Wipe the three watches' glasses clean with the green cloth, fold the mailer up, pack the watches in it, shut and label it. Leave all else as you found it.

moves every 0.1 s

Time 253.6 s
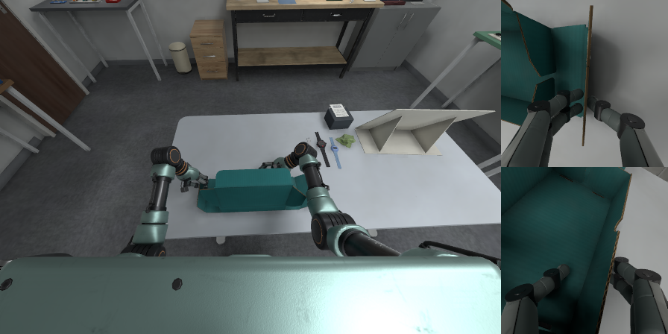C556 R518678351435575494460472588043t500470645i512530647m488531647e557621276 L446670336528596501404528498003t500511646i512491647m488491647e428627258 E500557

Lt500494500i500505500m500505500
Ri500495499 Lt500494497i500504498m500505498
Lt500482490i500513493m500514493
Lt500472481i500522487m500522487
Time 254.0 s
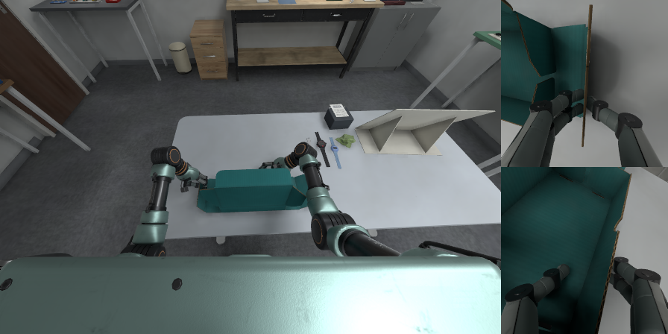C556 R518678351435575495461472588043t500470645i512530647m488531647e557621276 L446670336528596501404528498000t500508645i512493646m488493647e428627258 E500557

Ri500495498 Lt500469479i500524486m500525485
Li500525486
hold
hold
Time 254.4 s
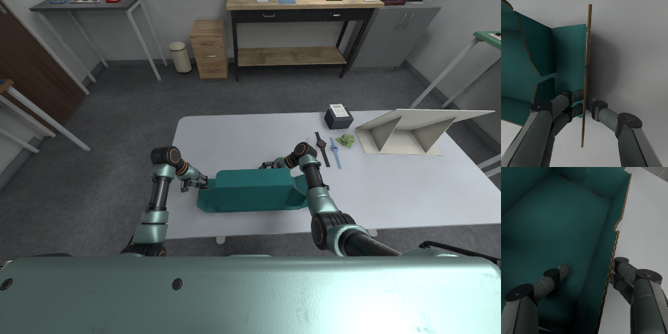C556 R518678351435575494461472588043t500470645i512530646m488531647e557621276 L446670336528596501404528498000t500507645i512494646m488494646e428627258 E500557

hold
hold
hold
hold
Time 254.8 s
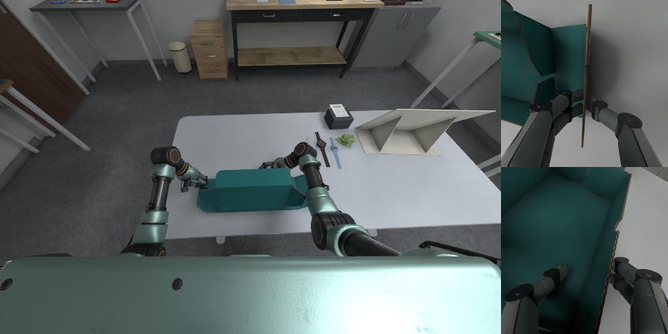C556 R518678351435575494460472588043t500470645i512530646m488531647e557621276 L446670336528596501404528498000t500507645i512494646m488494646e428627258 E500557

hold
hold
hold
Ri500496499
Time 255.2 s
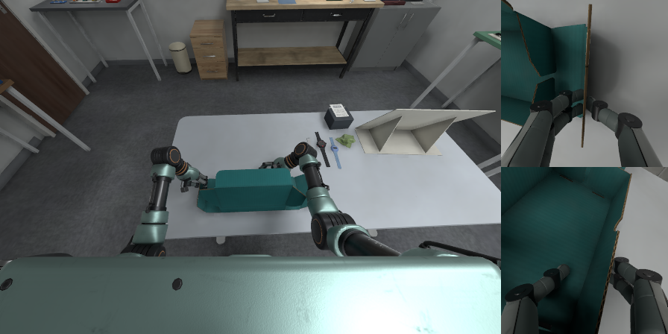C556 R518678351435575494460472588043t500470645i512530646m488531647e556621276 L446670336528596501404528498000t500507645i512494646m488494646e428627258 E500557

hold
hold
hold
hold
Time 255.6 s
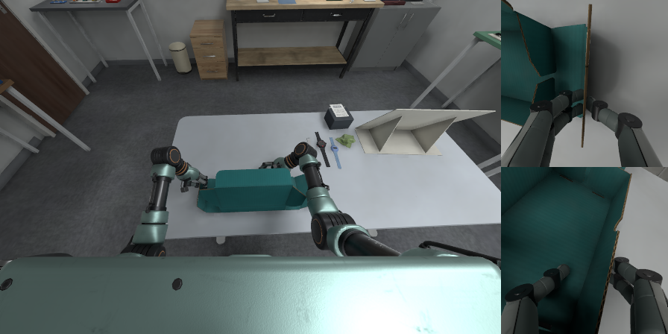C556 R518678351435575494460472588043t500470645i512530646m488531647e556621276 L446670336528596501404528498000t500507645i512494646m488494646e428627258 E500557

L498500501
hold
hold
hold
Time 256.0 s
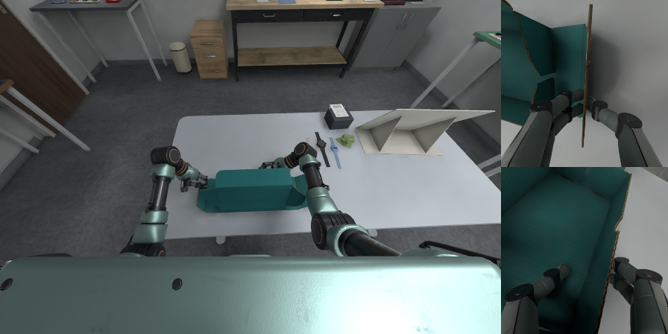C556 R518678351435575494460472588043t500470645i512531646m488531647e557621276 L445670336528596501404528498000t500507645i512494646m488494646e428627258 E500557

L502494501500500501500t500475484i500521489m500522488
L505488501t500478487i500518491m500519490
L508485501t500480489i500516492m500517491
L508486501t500482490i500515493m500516492
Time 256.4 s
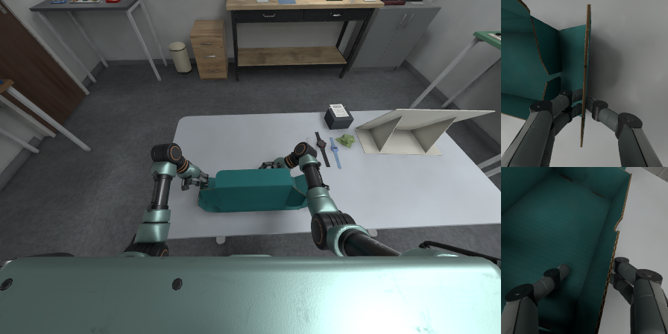C556 R518678351435575494460472588043t500470645i512531646m488531647e557621276 L448666336527596501404527498000t500508645i512494646m488494646e430627258 E500557

L509486501499500501500t500483491i500514493m500515492
L509488501t500484492i500514494m500515493
L506492501i500513494m500514493
Lt500485493
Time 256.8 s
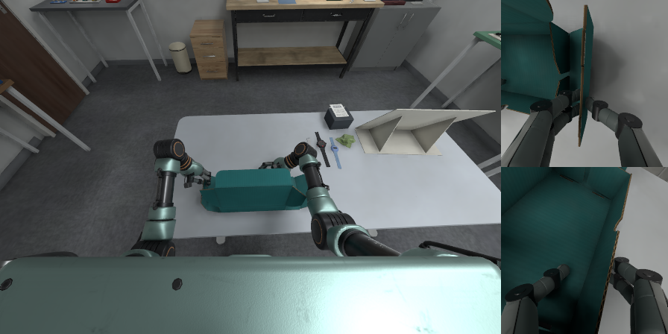C556 R518678350434575494461472588043t500470645i512530646m488531647e556621276 L451662336526597500403526498000t500508645i512493647m488493647e434627260 E500557

L499499500
L499499500t500486493i500513494m500514493
L500498500m500513493
Rt500486502 L505494500500500499500i500512494
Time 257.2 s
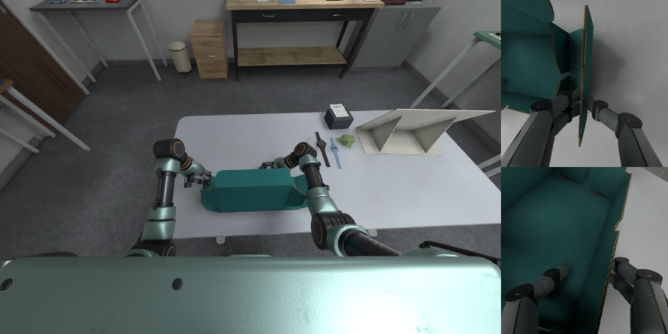C556 R518678350435575494460472588043t500470645i512530646m488531647e557621276 L451662336526597500403526498000t500508645i512493647m488493647e434627260 E500557

Ri500496500 L512490501
L516489501500500498500
Ri500496500 L518489501500500497500
Rt500487503 L518490501500500496500
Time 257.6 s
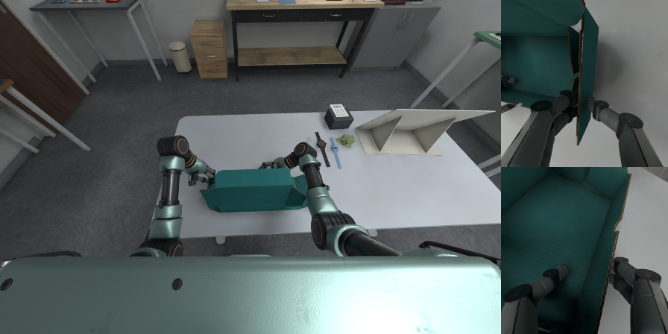C556 R518678351434575495461472588043t500470644i512530647m488531647e557621276 L456658336528596500404528497000t500509645i512494646m488494646e439627261 E500557

L521491501500501495500
L525492501501501495500t500480491m500509496
L528493501501501495500t500475489i500505497
Ri500497499 L525496501i500502499m500502499
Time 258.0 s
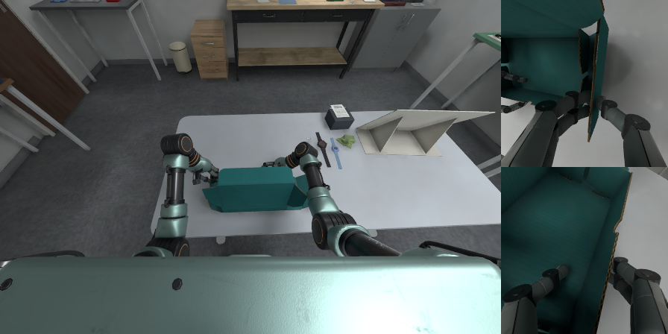C556 R520678351435576495460472587044t500469644i512529647m488531647e559621276 L462656337530595501405530497003t500524649i512503641m488504642e445627262 E500557

hold
Rt500488503 L515499501500500496500
hold
Rt500489504i500498500
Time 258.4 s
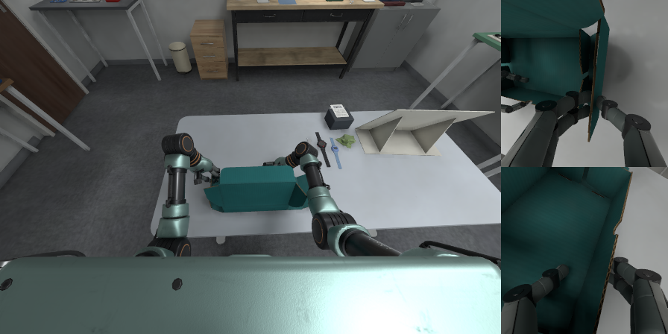C556 R520678351436576494460473587043t500469644i512529646m488531647e558621276 L463655336531595501405531497004t500524649i512504641m488504641e446627262 E500557

hold
Ri500499500 L513500502
L507502502500501497500
L500504502500501499500
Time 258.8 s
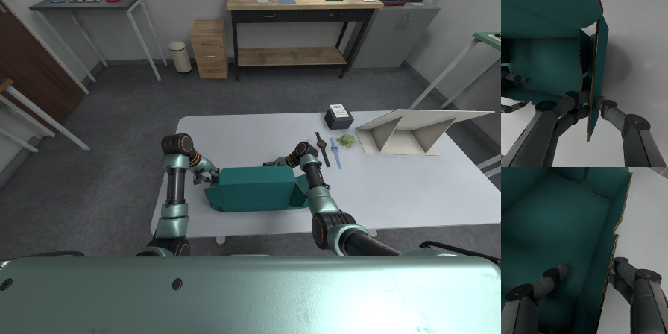C556 R520678351436576494460473587043t500470645i512530647m488531647e558621276 L462656336531595500405531497002t500522649i512503642m488503642e445627262 E500557

L493505501500501500500
Rt500489503 L489505501501501501500m500503499
L484507501501500502500t500476490i500507497m500507497
L481508501500500502500t500481491i500511494m500511494
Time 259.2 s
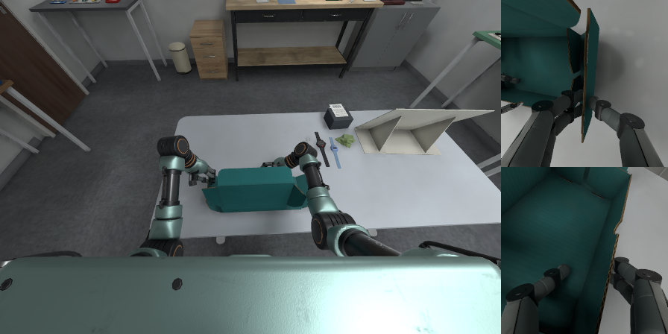C556 R518678350435576494460473587043t500471645i512531647m488531647e556621276 L457658336528596501404528498000t500513647i512497645m488497645e439627261 E500557

Rt500488503i500498499 L481510500500500502500t500482492i500512494m500512494
L483511500500500502500
L489508500
hold
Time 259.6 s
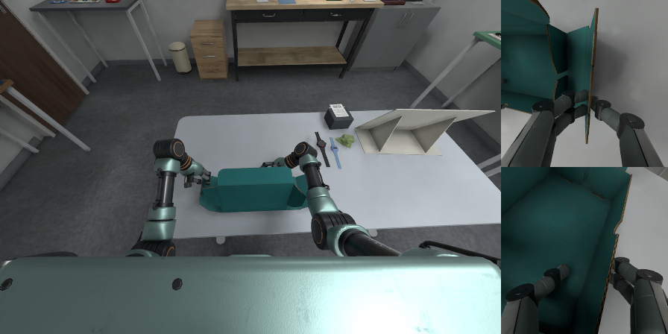C556 R518678350435576494460473588043t500471645i512531646m488531647e557621276 L451662336526597501403526498000t500513647i512498644m488499644e434627260 E500557

Rt500487503
hold
Ri500497500 L499501500t500487494i500508496m500508496
L498501500t500496499i500503499m500503499
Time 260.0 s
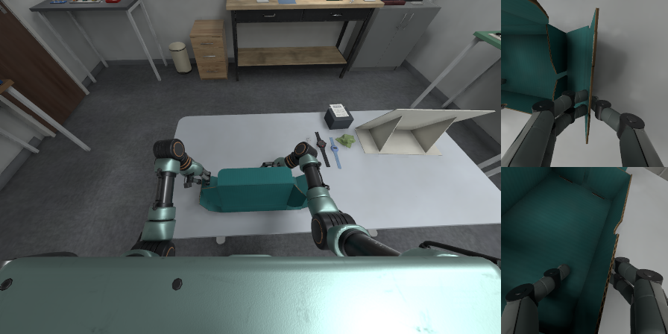C556 R518678350435576494460473588043t500471645i512531647m488531647e557621276 L451662336526597501403526498000t500514647i512499644m488499644e434627260 E500557

L497501500t500501500i500499500m500499500
L497501500t500502500i500498500m500498500
Ri500497499 L497501500t500502499i500496500m500496500
L497501500t500503499i500496500m500496500
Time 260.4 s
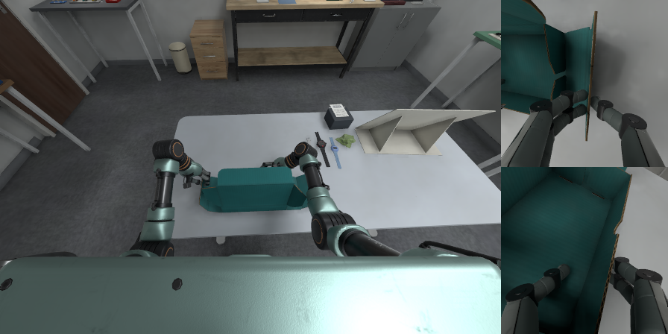C556 R518678350435576494460473588043t500471645i512531647m488531647e557621276 L450662336526597501403526498004t500517647i512496644m488496644e433627260 E500557

L497501501t500509499i500486502m500486502
Rt500487502 L497501501t500510499i500482502m500482502
L497501501i500484502m500484502
L498501500t500503499m500490501
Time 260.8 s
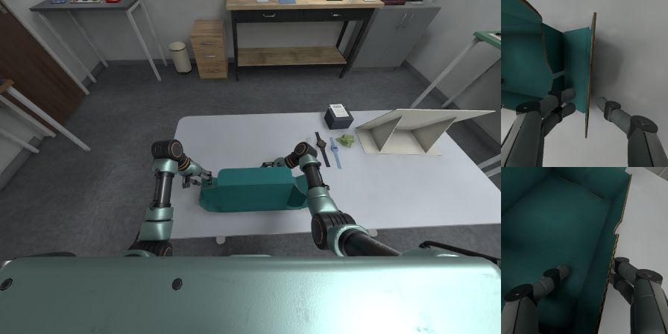C556 R518679350435576494460472588043t500470644i512531646m488531647e557621276 L449663337526597501403526498031t500526646i512479646m488479646e432627260 E500557

Rt500487503i500497500 L497499500i500495501
Rt500487503 L495489500
L491477500
L483469500
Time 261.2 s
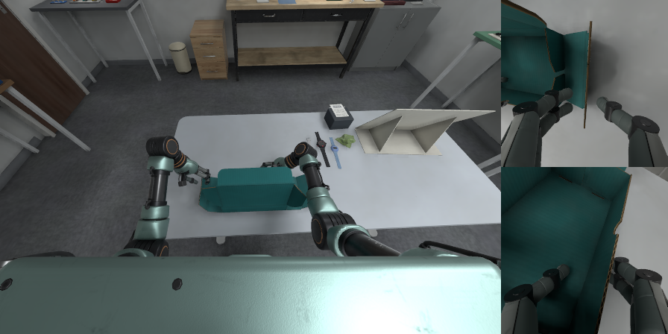C556 R518679350435576494460472588043t500470644i512530647m488531647e557621276 L447658336526597501403526498034t500526646i512475647m488476646e429627261 E500557

L478470500
L483481501
L493494501
hold
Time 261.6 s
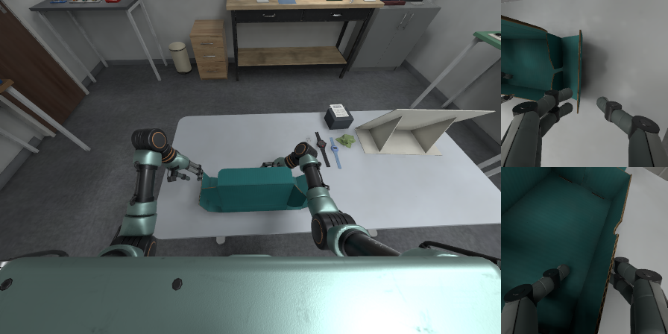C556 R518679350435576494460472588043t500470644i512530647m488531647e557621276 L441650336526597501403526498034t500526646i512475647m488476646e422624263 E500557

hold
Rt500487504
L499500500
Ri500497499 L500500500498497498500t500508500i500491500m500491500
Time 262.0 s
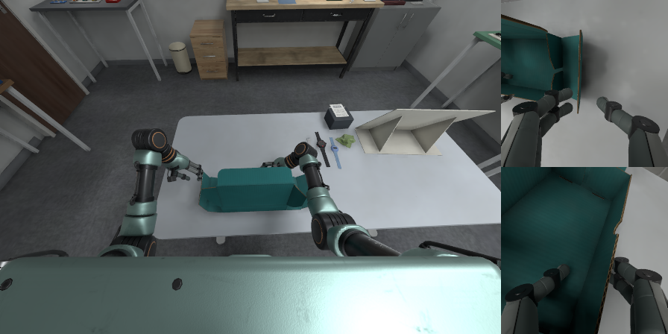C556 R518678350435576494460472588043t500470645i512531647m488531647e557621276 L441650336526597501404526497034t500527646i512475647m488475646e421624263 E500557

L501501499495491495500t500517500i500483500m500483500
L502501499492486493500t500516500i500483500m500483500
L503500499490484493500
L504500499490484493500
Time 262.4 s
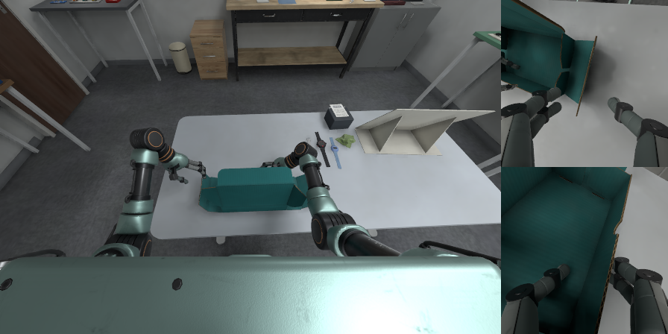C556 R518678350435576494460473588043t500470645i512531647m488531647e557621276 L443650336534594496408532479067t500542646i512459647m488459647e419623264 E500557

Rt500486503 L503501499490484492500
L502501498490484492500
L502501498490484492500
L502501499490484493500
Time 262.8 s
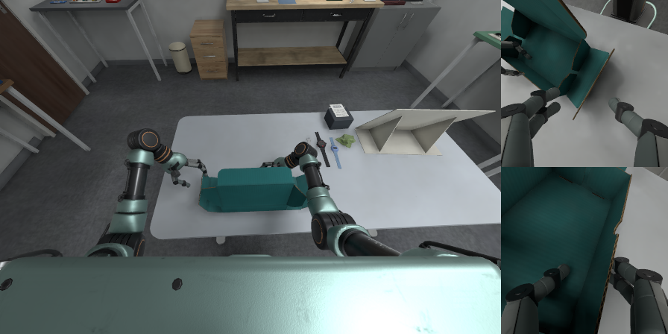C556 R518678350435576494460473588043t500470645i512531647m488531647e557621276 L444650335545589492419537455070t500544646i512457647m488457646e415622264 E500557

L503501499490485493500
L503500498490485493500
L502499498490485492500
Rt500486502 L501499498490485492500
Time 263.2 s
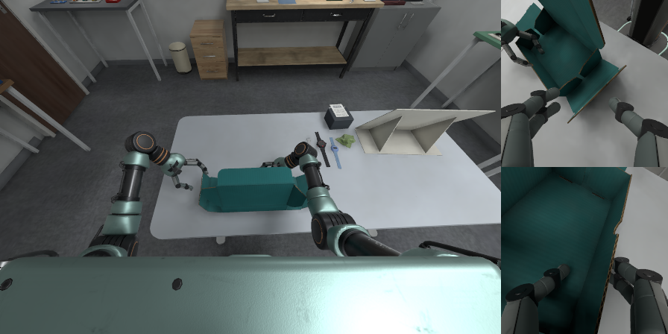C556 R518678350435576494460473588043t500470645i512531646m488531647e557621276 L446649334557582491437535430070t500544646i512457647m488457646e411621263 E500557

L501500499489485493500
L502500499489485493500
L502499498489485493500
Ri500497500 L502499498489485493500
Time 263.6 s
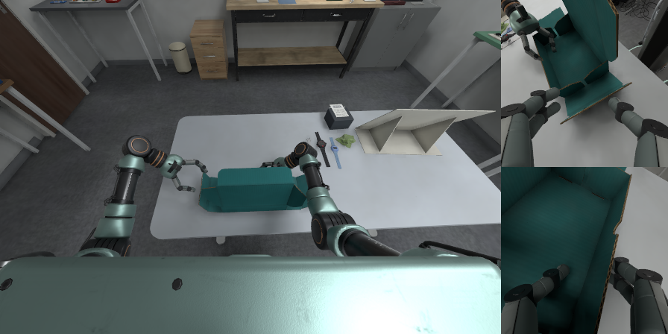C556 R518678350435576494460472588043t500470644i512530646m488531647e557621276 L447649333565576491455529416070t500544646i512457647m488457646e408620260 E500557

L502499499489485493500
L501499499489485492500
L501498499489485492500
Rt500487503 L501498499489485493500
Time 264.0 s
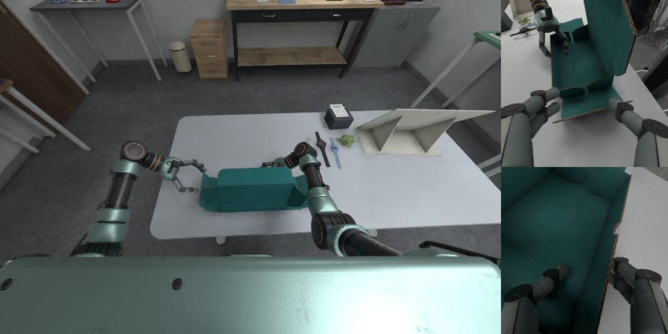C556 R518678351435576494460472588043t500470644i512530647m488531647e557621276 L448648332575566495479517404070t500544646i512457647m488457646e404619257 E500557

L502498499489486493500
L502498498489486493500
L502499498489486493500
L509502497491489494500
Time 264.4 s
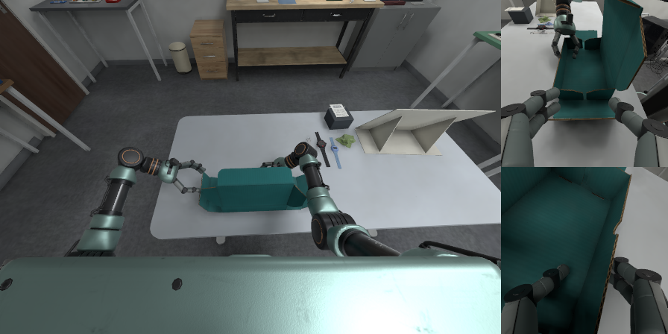C556 R518678351435576494460472588043t500470644i512530647m488531647e557621276 L449647332580560500498504400070t500544646i512457647m488457646e401619253 E500557

L522506495
L528508492499498499500
L524508489
L514506486
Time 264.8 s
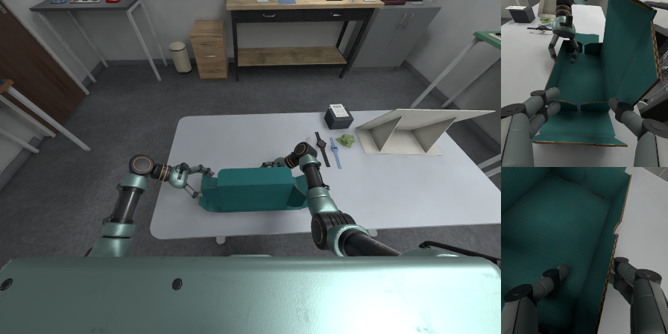C556 R518678351435575494460472588043t500470644i512530647m488531647e557621276 L459650328582557502503500400069t500544646i512457647m488457646e407622248 E500557

L504503485
Rt500488504i500498500 L499501484
L499500484t500501500
L502500484
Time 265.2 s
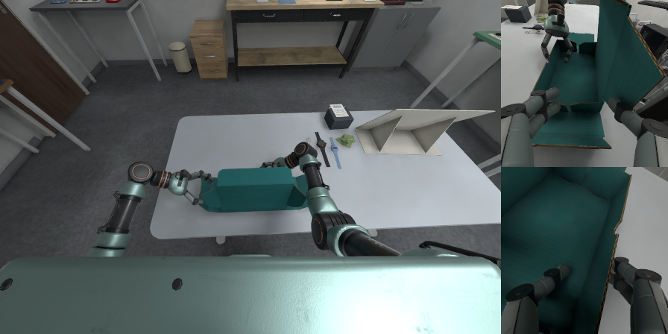C556 R518678350435576494460472588043t500471645i512531647m488531647e557621276 L459650321582558503503500400068t500542646i512457647m488457646e405622242 E500557

Rt500487503i500497499 L504500484t500502500
Ri500497499 L504501487t500504500
Lt500506500
Rt500486503 Lt500507500
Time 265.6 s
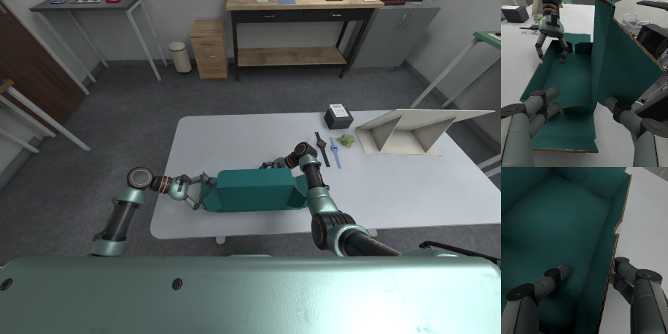C556 R518678350435576494460472588043t500471645i512531647m488531647e557621276 L460650317582558503503500400065t500539645i512457647m488457646e404621237 E500557

Lt500508500
Lt500509500
L497500505t500517500i500494500m500493500
L492500514t500519500
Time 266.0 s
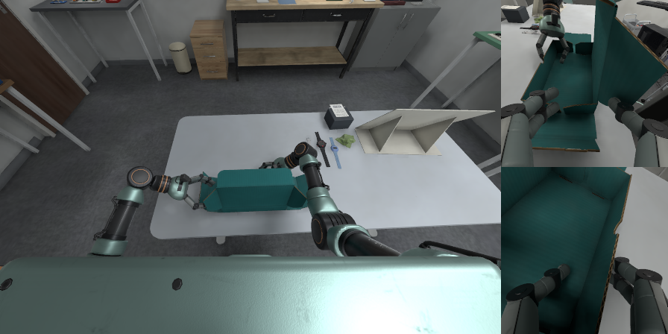C556 R518678350435576494460472588043t500471645i512531647m488531647e557621276 L460650318582558503503500400075t500546646i512454647m488454647e404621238 E500557

Rt500486502i500496499 L488499521t500518499i500495500
L485499524t500512499
Rt500486502 L476500519502500502500t500507499
L462502511507498505500t500500499
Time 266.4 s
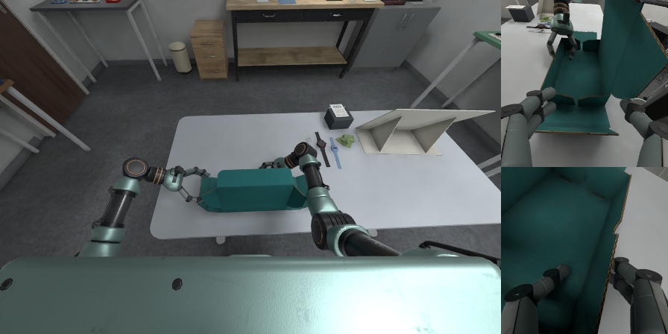C556 R518678350435575494460472588043t500470645i512530646m488531647e557621276 L452650326581559504503502400093t500560645i512451647m488451646e402620245 E500557

Rt500486503 L455508503509496506500t500493501
L459518500509496505500t500491501
L473530500507497504500
L490538500
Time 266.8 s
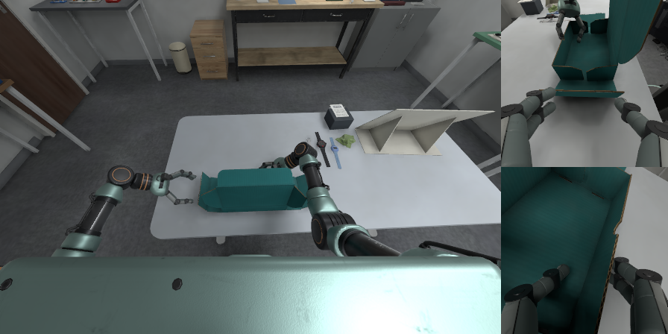C556 R518678351435576494460472588043t500470645i512530646m488531647e557621276 L438659327576563514507514401084t500552645i512451647m488451646e391613240 E500557

L502544500
L506545500t500499500
L506536500
L503518500
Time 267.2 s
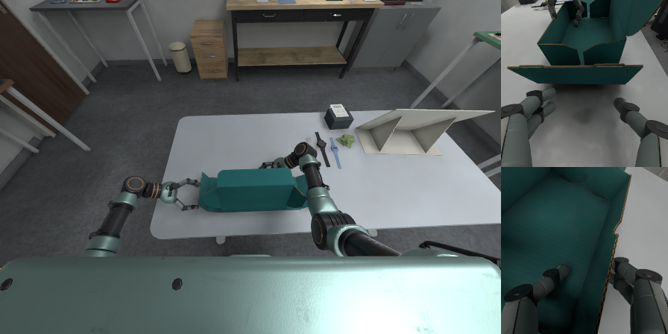C556 R518678351435576494460472588043t500470645i512530646m488531647e557621276 L440674326577563514507514401083t500551645i512451647m488451646e400619241 E500557

hold
hold
hold
hold
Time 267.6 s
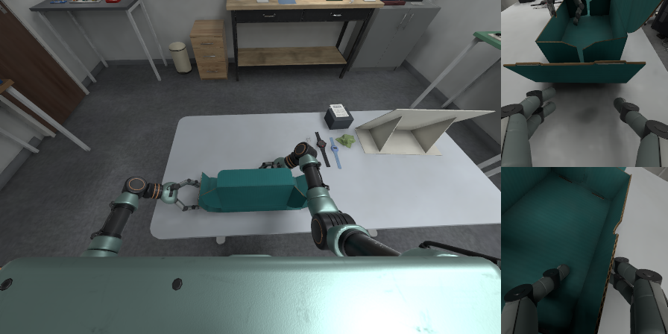C556 R518678351435576494460472588043t500470645i512530646m488531647e557621276 L440675326576563515507514401083t500551645i512451647m488451646e401620241 E500557

hold
Ri500497500
hold
hold
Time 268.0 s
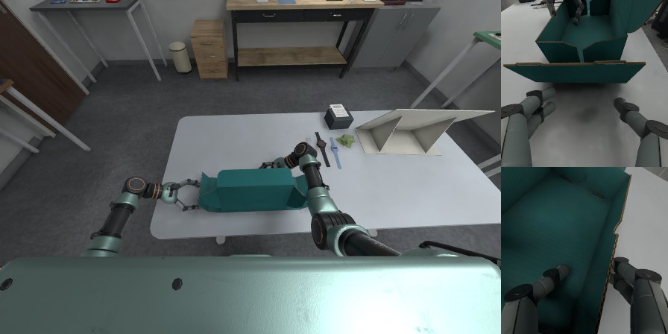C556 R518678351435575494460472588043t500470645i512530647m488531647e557621276 L440675326576563515507514401083t500551645i512451647m488451646e401620241 E500557

Rt500487503 L505503501
L509506501500499500500
Ri500498499 L512508501500498500500
Rt500487504 L511508500500498500500i500499500
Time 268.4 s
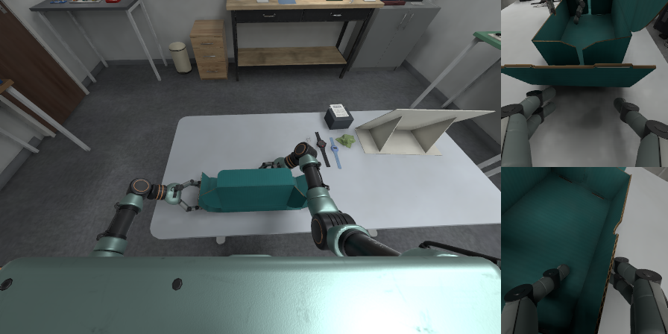C556 R518678351435575494461472588043t500470645i512530647m488531647e557621276 L443677326576563516509514401083t500551645i512451647m488451646e403621241 E500557

L512507501500498500500
L511506501501498500500
Rt500486503 L512503501501497500500
L513500500502497500500m500499500
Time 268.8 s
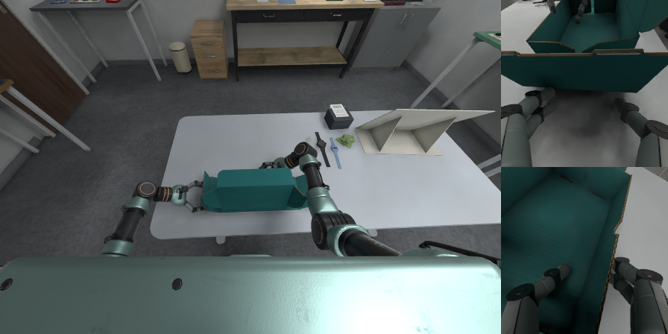C556 R518678350435576494460472588043t500471645i512531646m488531647e557621276 L448679327575563520513516402084t500551645i512450646m488451646e407623239 E500557

L514498500502497499500
Ri500497500 L515497501502499499500
L515495501502501500500i500501501
Ri500496500 L514493502502503501500
